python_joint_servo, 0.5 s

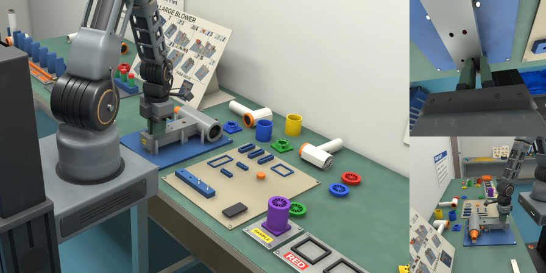R joints -21 26 133 0 21 27, 363 113 73, 0 0 -100, -11 -99 0, 13. Torso joints 538. Base. Camera -518 -900 787, 64 60 -48, 70 -72 4
arm.servo_j([-0.359, 0.451, 2.323, 0.004, 0.366, 0.467])
arm.gripper.move(0.013)
torso.move(0.538)
base.move(0.000, 0.000, 0.000)

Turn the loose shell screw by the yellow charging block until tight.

arm.servo_j([-0.405, 0.404, 2.429, 0.009, 0.312, 0.500])
